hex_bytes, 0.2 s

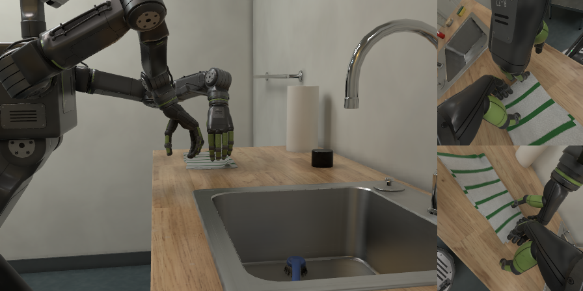R -113 212 1277, -13 97 -20, 91 20 36, 47, tips 15 16 124, 21 78 126, 4 77 125, -13 78 121, -28 80 109. L -16 222 1335, -2 97 25, -3 -25 97, 46, tips 15 -17 124, 21 -79 125, 4 -77 125, -12 -78 122, -28 -80 109. Camera 1174, 0 15 99, 100 1 0

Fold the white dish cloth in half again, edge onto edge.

89D83B7A579A80565184B8008008008008008008008008008008008008008008007CE88F77A82280080285E800800800800800800800800800800800800800800800
